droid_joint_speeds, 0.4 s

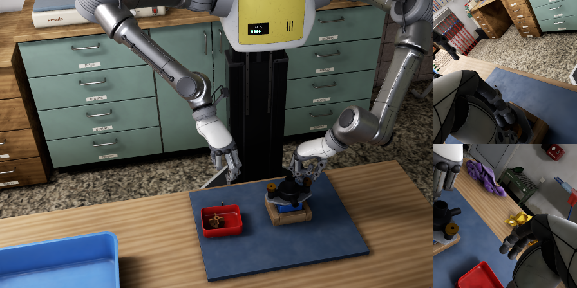R joints 95 70 -112 109 -118 30 -124, 592 -230 198, 0 0 -100, 92 39 0, 59, tips 12 13 134, 26 88 135, 7 89 135, -11 43 71. L joints 96 32 -129 77 -3 42 68, 602 4 144, 0 1 -100, 41 91 1, 13, tips 16 -36 135, 25 -62 135, 7 -69 139, -11 -43 71. Torso joints 740. Base. Camera 1642 -366 1061, -80 9 -59, 13 99 -3

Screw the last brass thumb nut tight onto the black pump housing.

[0.00, 0.00, 0.00, -0.01, 0.00, -0.01, -0.01, 0.43, 0.000, 0.000, 0.000, 0.000, 0.000, 0.000, 0.000, 0.000, 0.000, 0.000, 0.000, 0.000, 0.11, 0.26, -0.04, 1.06, 0.48, -2.10, 1.27, 0.91, 0.001, -0.007, 0.000, 0.003, 0.000, 0.003, -0.001, 0.019, -0.006, 0.000, 0.000, 0.000, 0.001, 0.000, 0.000, 0.000]
